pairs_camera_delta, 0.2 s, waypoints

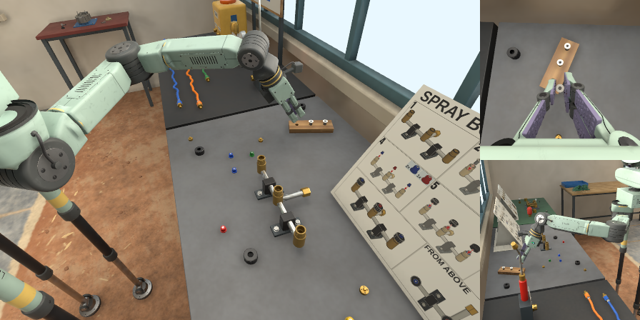R 170 -146 780, 56 49 67, 31 63 -71, 14. Base. Camera 1313, -8 -73 -68

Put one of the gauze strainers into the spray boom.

position x=-28 y=+15 z=-46 rotation rx=-0.1 ry=-0.2 rz=+0.2 grip=-5 | base forward=+0 left=+0 turn_left=+0.0
